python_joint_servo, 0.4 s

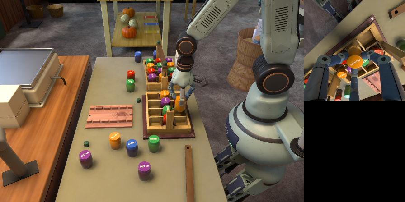R joints 12 1 139 4 32 -38, 279 -61 112, 0 0 -100, 92 39 0, 34, tips 0 -24 146, 22 13 146, -22 13 146. Torso joints 268. Base. Camera 436 700 715, -4 -78 -63, -100 4 1
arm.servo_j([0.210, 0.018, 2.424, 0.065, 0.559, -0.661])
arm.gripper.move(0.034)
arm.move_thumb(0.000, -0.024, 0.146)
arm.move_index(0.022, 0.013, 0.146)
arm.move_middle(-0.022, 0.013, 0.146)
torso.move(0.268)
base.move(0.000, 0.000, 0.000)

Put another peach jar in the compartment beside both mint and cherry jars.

arm.servo_j([0.209, 0.031, 2.429, 0.066, 0.542, -0.661])
arm.gripper.move(0.020)
arm.move_thumb(0.000, -0.006, 0.138)
arm.move_index(0.000, 0.000, 0.133)
arm.move_middle(0.000, 0.000, 0.133)
